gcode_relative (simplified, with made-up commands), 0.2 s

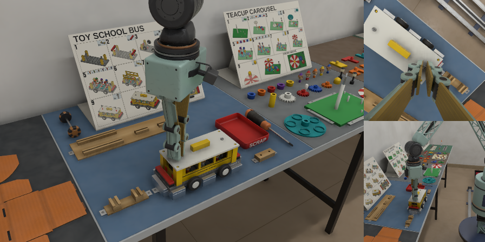R 551 -551 108, 0 0 -100, 85 52 0, 8. Base. Camera 860 -19 579, -44 -72 -54, -86 51 2

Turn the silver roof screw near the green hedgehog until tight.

G91 G1 X0.0 Y0.0 Z0.0 A0.0 B0.0 C0.0 S0.0
